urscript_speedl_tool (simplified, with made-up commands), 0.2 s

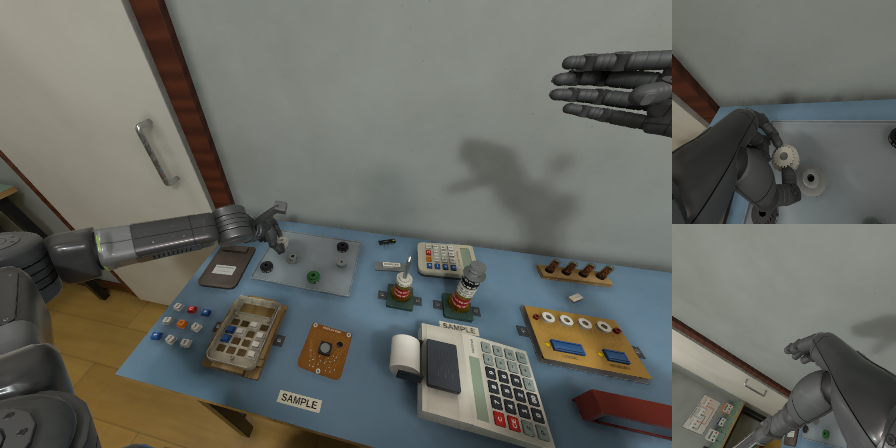R 263 62 283, -99 3 17, 17 1 99, 96, tips 15 -12 123, 21 106 124, 4 106 125, -13 107 122, -28 104 102. L -165 516 515, 35 93 9, 25 0 -97, 17, tips 18 -25 107, 17 -69 108, 7 -45 63, -10 -43 56, -22 -42 51. Camera 567, -1 65 76, 100 2 0

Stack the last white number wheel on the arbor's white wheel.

right: speedl(in_tool([0.000, 0.000, 0.000, 0.00, 0.00, 0.00]), a=5)
right: rq_move(0)
right: set_thumb([0.000, 0.000, 0.000])
right: set_index([0.000, 0.000, 0.000])
right: set_middle([0.000, 0.000, 0.000])
right: set_ring([0.000, 0.000, 0.000])
right: set_little([0.000, 0.000, 0.000])
left: speedl(in_tool([0.170, 0.107, -0.109, 0.00, 0.00, 0.00]), a=5)
left: rq_move(250)
left: set_thumb([0.000, 0.000, 0.000])
left: set_index([0.000, 0.000, 0.000])
left: set_middle([0.000, 0.000, 0.000])
left: set_ring([0.000, 0.000, 0.000])
left: set_little([0.000, 0.000, 0.000])
